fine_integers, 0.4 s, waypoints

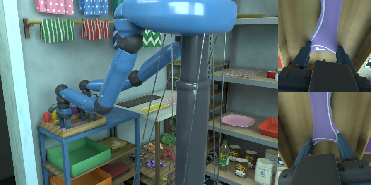R 570 115 751, 0 1 -100, 99 16 0, 59. L 563 277 751, 0 0 -100, -100 2 0, 62. Base. Camera -752 1037 1323, 66 -71 -24, -73 -68 -1
56973,11450,75117,-20344,-23832,-106,5873,56279,27661,75118,-21958,22460,45,6236,0,0,0

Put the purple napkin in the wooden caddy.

56808,10748,73917,-20592,-23603,197,6466,56298,28226,73918,-22065,22490,111,6728,-5,-17,1
